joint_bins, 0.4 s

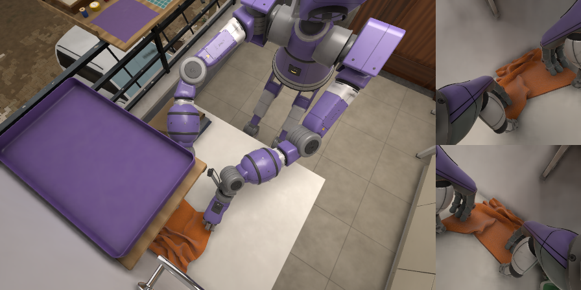R joints 106 20 -114 52 63 -24 54, 718 -124 818, 12 7 -99, 98 13 13, 32, tips 15 23 125, 21 71 125, 4 70 125, -13 71 122. L joints 77 -1 -42 50 2 -57 47, 702 18 818, 13 -2 -99, -99 -10 -13, 33, tips 15 -22 125, 21 -69 126, 4 -71 126, -12 -71 122. Torso joints 429. Base. Camera 761 106 1739, -33 -23 -92, -55 83 -1

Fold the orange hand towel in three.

126 128 129 129 110 130 142 46 128 131 128 128 125 128 128 124 128 128 124 128 126 128 127 128 121 133 134 44 128 125 128 128 133 128 128 134 128 128 132 128 128 128 128 128
